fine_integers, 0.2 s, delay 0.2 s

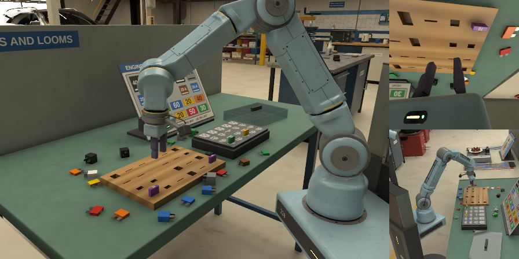R 547 -77 107, 4 -3 -100, 53 85 0, 36. Base. Camera 576 676 429, -16 -93 -33, -99 17 0
54653,-7726,10658,8443,29755,-226,3619,0,0,0

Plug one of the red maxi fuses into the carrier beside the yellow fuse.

63337,-311,9585,5945,26241,-1408,3619,-11,-18,0
